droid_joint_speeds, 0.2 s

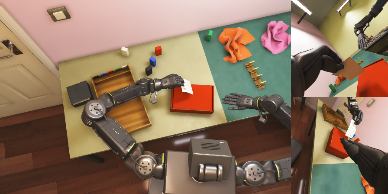R joints 92 80 -98 124 110 -51 -37, 404 -226 141, 0 5 -100, 32 95 5, 25, tips 47 87 62, 22 121 81, 4 129 86, -15 119 85, -34 103 72. L joints 108 55 -130 111 45 30 40, 487 72 199, 21 -71 -67, -20 64 -74, 0, tips 12 -36 104, 16 -44 105, 4 -45 105, -10 -42 102, -24 -42 92. Torso joints 640. Base. Camera 9 157 1448, 30 7 -95, 9 -100 -5

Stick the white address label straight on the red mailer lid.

[-0.03, -0.46, -0.24, -0.46, 0.40, 0.12, -0.72, 0.69, 0.000, 0.000, 0.000, 0.000, 0.000, 0.000, 0.000, 0.000, 0.000, 0.000, 0.000, 0.000, 0.000, 0.000, 0.000, -0.30, -0.59, 0.17, -0.49, -0.34, 0.54, 0.29, 1.00, 0.000, 0.000, 0.000, 0.000, 0.000, 0.000, 0.000, 0.000, 0.000, 0.000, 0.000, 0.000, 0.000, 0.000, 0.000, 0.005, 0.000, 0.000, 0.00]
